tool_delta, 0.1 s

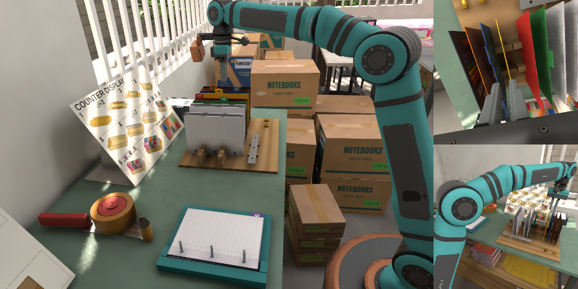R 10 331 1064, -1 100 -7, -19 -7 -98, 13. Base. Camera 1369, -3 51 86, 100 5 0

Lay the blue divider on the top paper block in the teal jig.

R497482529504500499500 B500500500
